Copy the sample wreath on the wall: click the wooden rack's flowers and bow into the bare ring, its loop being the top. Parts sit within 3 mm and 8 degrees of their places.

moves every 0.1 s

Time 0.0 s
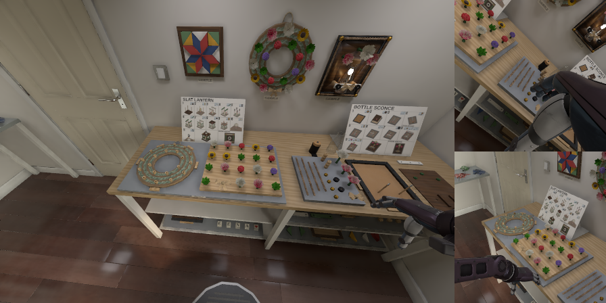C545 R605604288500600500507500600080t513490603i518589604m503590605r489590602l476588586e609525208 E504544

R499500501
R493500505
R483500513
R471500522
R463500529
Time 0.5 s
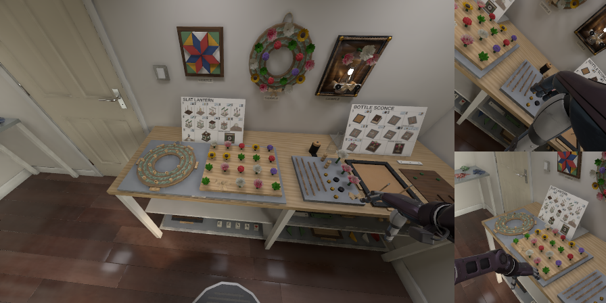C545 R598604293499600500507500600080t513490603i518589604m503590605r489590602l476588586e611529211 E504544

R461500530
R465499528
R471499522
R478500516
R486500509
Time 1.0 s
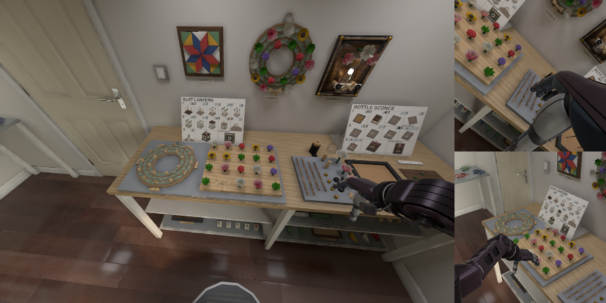C545 R584604304499600500508500600080t513490603i518589604m503590605r489590602l476588586e618545223 E504544

R493500504
hold
hold
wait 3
R498500501
hold
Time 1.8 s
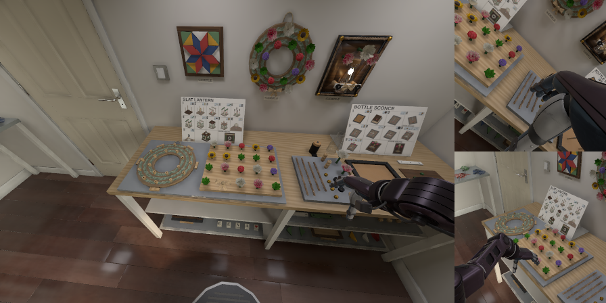C545 R583604304499600500507500600080t513490603i518589604m503590605r489590602l476588586e618548225 E504544

hold
hold
hold
B505504505
B513510512
B522517521
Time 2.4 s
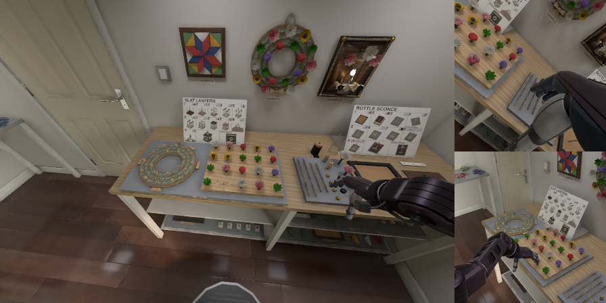C544 R583604305499600501507500600080t513490603i518589604m503590605r489590602l476588586e617548227 E504544

B530523529
B537530537
R498500502 B543535542
B548539547
B551543551
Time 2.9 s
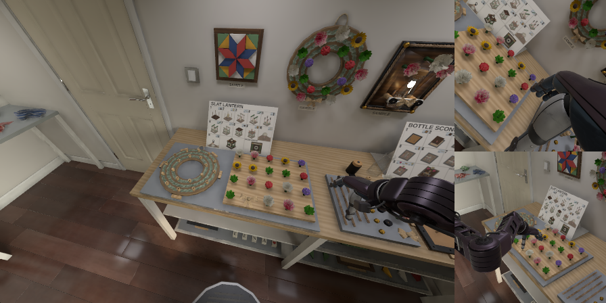C545 R583604305499600500507500600080t513490603i518589604m503590605r489590602l476588586e617548226 E504544

B553545554
B554545554
B554544554
B552543552
B548540548
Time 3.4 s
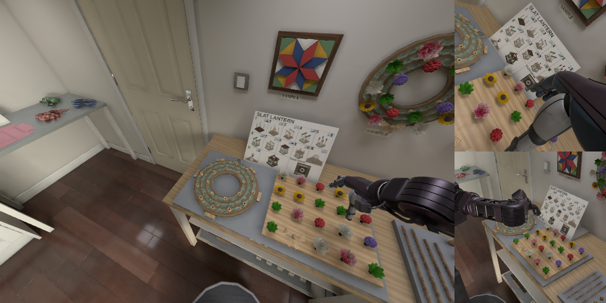C545 R583604304499600500507500600080t513490603i518589604m503590605r489590602l476588586e618548224 E504544

B545537544
B539532539
B531525531
B524519524
B516512515
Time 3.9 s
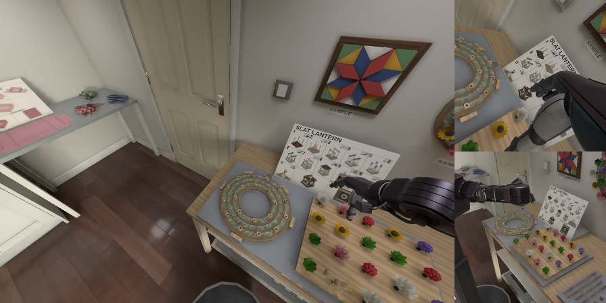C545 R583604304500600500507500600080t513490603i518589604m503590605r489590602l476588586e619547224 E504544

B507505507
hold
hold
hold
hold
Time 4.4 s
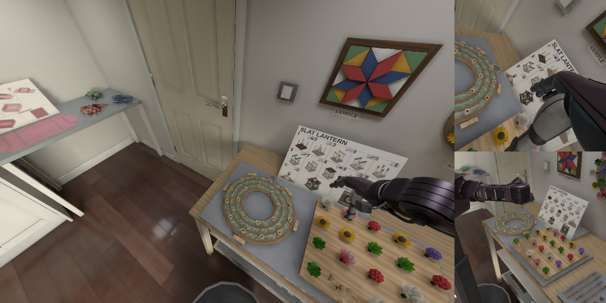C545 R583604304499600500507500600080t513490603i518589604m503590605r489590602l476588586e618548226 E504544

hold
hold
hold
hold
E493500
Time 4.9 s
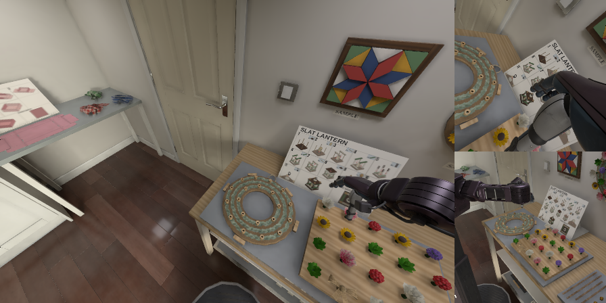C545 R583604304499600500507500600080t513490603i518589604m503590605r489590602l476588586e618548225 E504544

E470500
E438500
E410499
E398499
E408499
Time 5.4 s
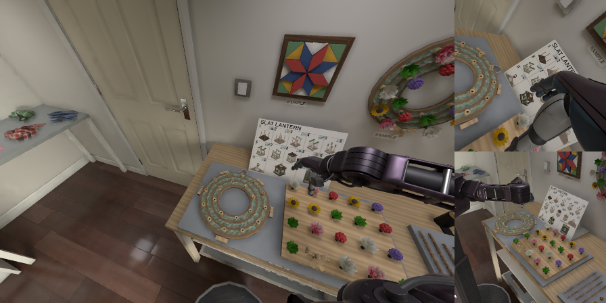C545 R556604326499600500477500597080t513490603i518589604m503590605r489590602l476588586e613548261 E486544

E438500
hold
hold
hold
hold
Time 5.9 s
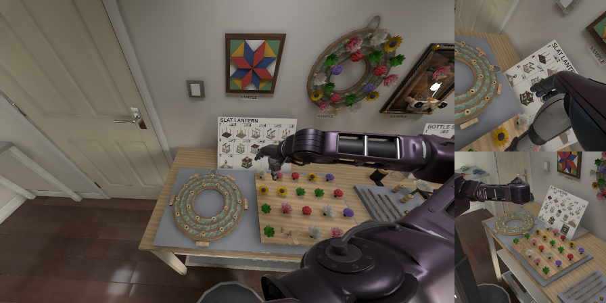C545 R534604335499600500456500590080t513490603i518589604m503590605r489590602l476588586e604548284 E474544

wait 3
Rr500499500
Ri501500500r500485501l500495502
Ri502500500m501500500r500459492l502472506
Rm502500500r502448467l506450491
Rr502464457l506453466
Rr502486468l502476462
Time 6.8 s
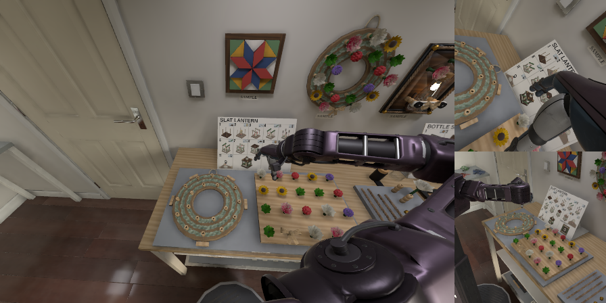C545 R534604335499600500456500590080t513490603i520589604m505590605r491535572l481536576e604548284 E474544

Rl501496477
Rr500499494l501501493
Rr500500496l500500496
R498500499r500500498l500500498
R498500497498500502500r500501499l500500499
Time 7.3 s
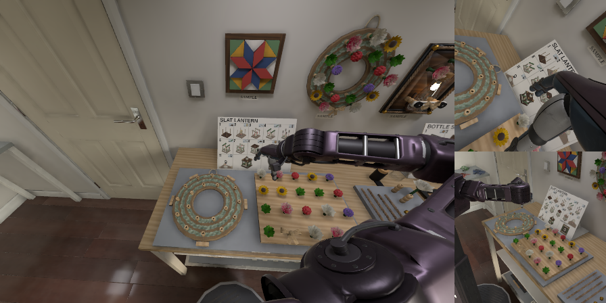C545 R534604335500600500456500590080t513489603i520589604m505590605r492533557l482532551e604548284 E474544

R496500495496501504500l500500499
R496500492494502506500
R494500489492502508500r500500499
R493499486490503511500e504495491
R491497484488505514500
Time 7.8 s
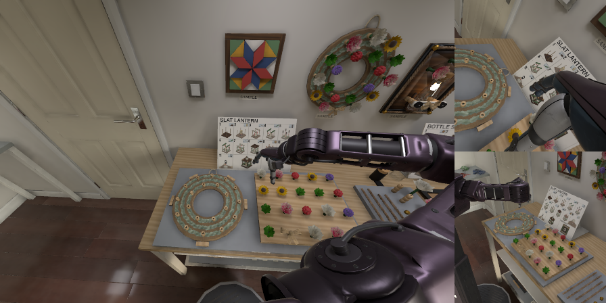C545 R532604331488599489459505591080t513489603i520589604m505590605r492534555l482532550e604546282 E474544

R490494483486507516500
R488492483484509519500e504493488
R488487485483511522500e505494485
R488482488483514526500e506494482
R489477493483517529500e506492480
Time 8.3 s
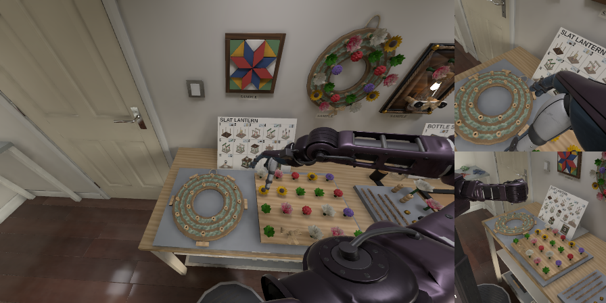C545 R526598323455584471470516594080t513489603i520589604m505590605r492533555l482532550e606543276 E474544

R491473498483521531500e506494479
R495469506483525533500e506497478
R502465514483530536500
R512463522483534538500
R524464529483538539500
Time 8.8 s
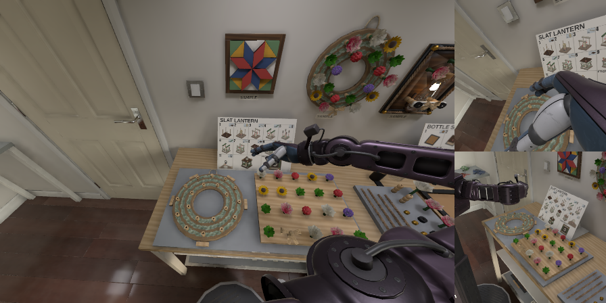C545 R524582327409537484498534594080t513489603i520589604m505590605r492533555l482532550e609541265 E474544

R538468533483542539500
R553476535483546540500
R568486534483550539500e504508467
R581499529481552539500e502512469
R593515520478554539500e501515469
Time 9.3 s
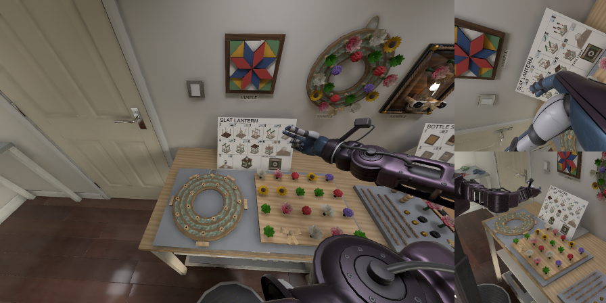C545 R552571346418481554529568568080t513489603i520589604m505590605r492533555l482532550e611545250 E474544

R598530509477555540500e501517470
R600542497475555540500e500517473
R597552485475554541500e499516478
R592557475476553543500e498517482
R583559467479552544500e499516486
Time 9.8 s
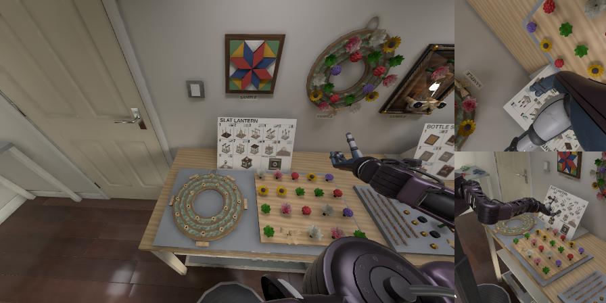C545 R602591344507487599506599513080t513489603i520589604m505590605r492533555l482532550e611553238 E474544

R572558460481552544500e498516490
R561554456484551544500e498514491
R547549454487550544500e498514493
R535545454489549544500e498513494
R523540457491546543500
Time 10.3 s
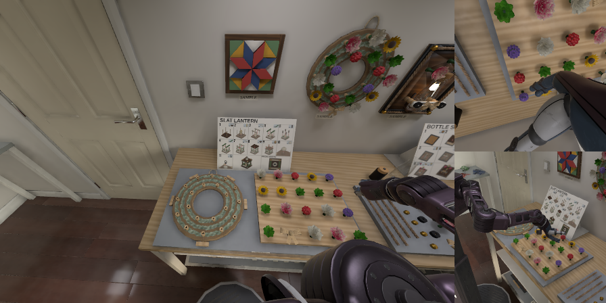C545 R632618322569540560442581511080t513489603i520589604m505590605r492533555l482532550e610560233 E474544

R513535461493543541500
R504528466495540538500
R498522471496537536500
R494517476497534534500
R492513482498530532500
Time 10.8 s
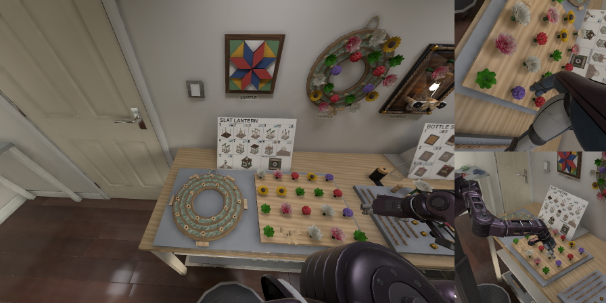C545 R634633305551585513424538553080t513489603i520589604m505590605r492533555l482532550e608565230 E474544

R491509486499527529500e498511498
R492505490500524526500e499507499
R493502493500520523500e499505500
R494500496501517520500e498506499
R494499497501514516500e499506500
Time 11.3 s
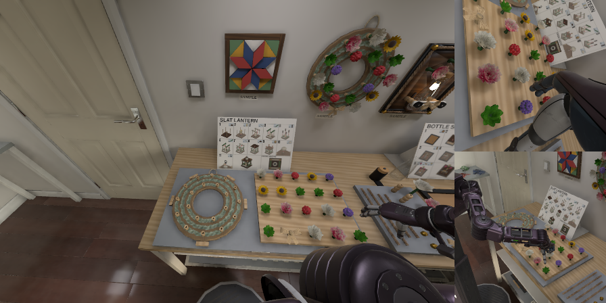C545 R630636299513599500440508579080t513489603i520589604m505590605r492533555l482532550e608569229 E474544

R495499498501510512500e499505500
R496499499501507508500
R498499500500504505500
R498499500500502502500
hold
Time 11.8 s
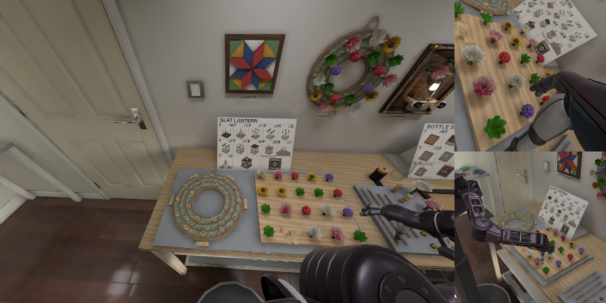C545 R629636299500600500449500586080t513489603i520589604m505590605r492533555l482532550e607570229 E474544

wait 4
R499499501
hold
R498499501
hold
hold
hold
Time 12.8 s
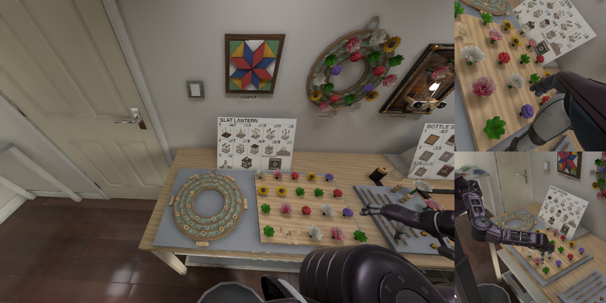C545 R628636299500600500449500586080t513489603i520589604m505590605r492533555l482532550e607570229 E474544

R499510501500498500500t500511501i500485501m500488500
R498521501500496500500
R498529501500495500500t500514501i500488500m500488500
R498530500500495500500t500505500m500495500
R498525500500496500500t500505500i500498500m500495500
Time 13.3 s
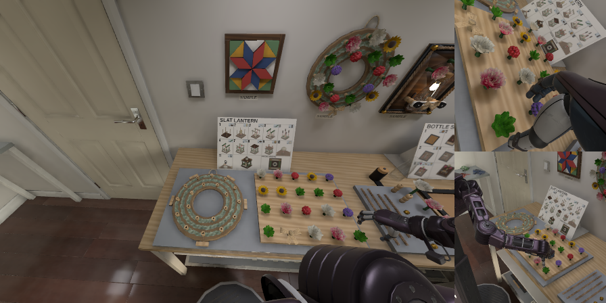C545 R628647299499600500443499582058t513504605i520573605m505575605r492533555l482532550e606577232 E474544

R498517500500497500500t500505500i500497500m500498500
R498509500t501519499i500490500m500491499r500501498l501501499
R498503500499499499500t500507500i500496500m500496500r500501500l501501500
Rt500496500i500503500m501500500r500500501
Rm500503500l500500501
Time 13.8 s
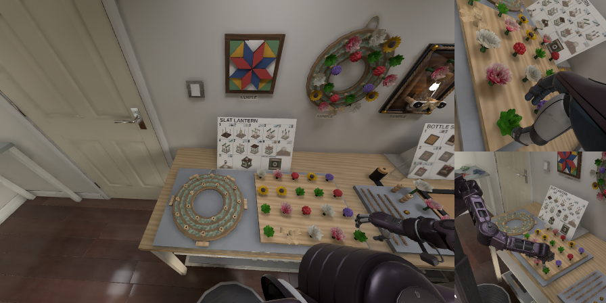C545 R628650299500600500441500581046t513511605i520570605m506570605r492534555l483533550e606580234 E474544

Rm500502500
hold
R499508500
R499521500t500501500i500499500m500499500
R498528500t500505500i500495500m500495500
R498524501
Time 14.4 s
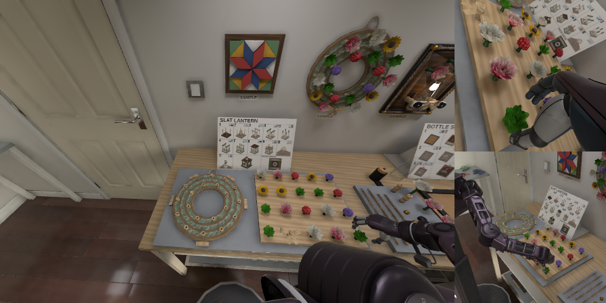C545 R628657299500600500441500581049t513508605i520570605m505570605r492534556l482533550e605584237 E474544

R498514500t500501500i501500500m500499500
Rt500505500i500498500m500498500r500500499l500500499
Rt500499500i500499500m500499500r500500499l500499500
Rt500504500i500497500m500497500l500500499
Rt500506499i500496499m500496499r500500498l500500498
